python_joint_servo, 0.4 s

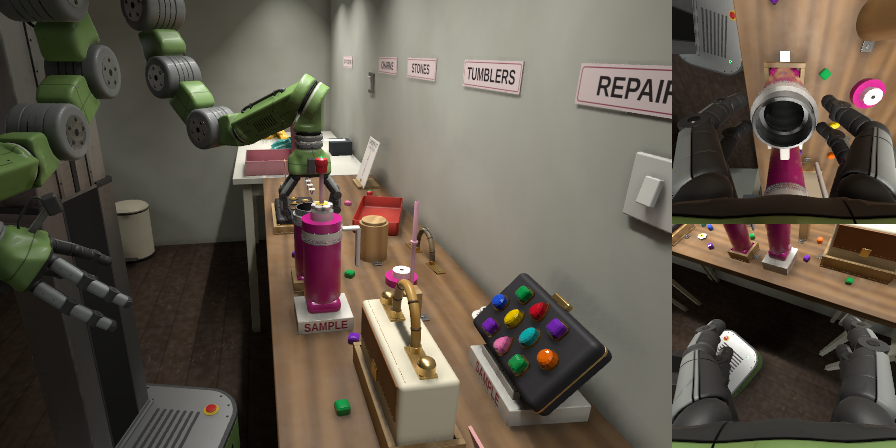R joints 85 -33 79 45 154 159 87, 260 -432 191, 57 50 -65, 64 -76 -2, 126, tips 18 -74 147, 18 74 147, -18 74 147, -18 -74 147. L joints -28 16 20 77 61 -149 -76, 496 -23 176, 0 0 -100, 97 25 0, 82, tips 18 49 147, 18 -48 147, -18 -48 146, -18 49 147. Torso joints 831. Base. Camera 654 -986 513, -10 93 -35, 99 10 0
right.servo_j([1.475, -0.582, 1.380, 0.792, 2.685, 2.782, 1.521])
right.gripper.move(0.126)
right.move_thumb(0.018, -0.074, 0.147)
right.move_index(0.018, 0.074, 0.147)
right.move_middle(-0.018, 0.074, 0.147)
right.move_ring(-0.018, -0.074, 0.147)
left.servo_j([-0.488, 0.280, 0.351, 1.342, 1.067, -2.606, -1.329])
left.gripper.move(0.082)
left.move_thumb(0.018, 0.049, 0.147)
left.move_index(0.018, -0.048, 0.147)
left.move_middle(-0.018, -0.048, 0.146)
left.move_ring(-0.018, 0.049, 0.147)
torso.move(0.831)
base.move(0.000, 0.000, 0.000)

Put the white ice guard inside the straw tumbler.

left.servo_j([-0.487, 0.243, 0.526, 1.274, 1.208, -2.776, -1.149])
left.gripper.move(0.057)
left.move_thumb(0.018, 0.037, 0.147)
left.move_index(0.018, -0.036, 0.147)
left.move_middle(-0.018, -0.036, 0.146)
left.move_ring(-0.018, 0.036, 0.147)
